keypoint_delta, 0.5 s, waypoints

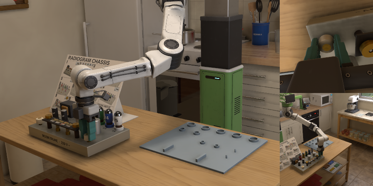R -217 540 1358, 0 100 -1, -74 0 67, 31. Base. Camera 608, -1 27 96, 100 5 0

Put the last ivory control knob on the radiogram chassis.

R501510500493500508507500495 B500500500
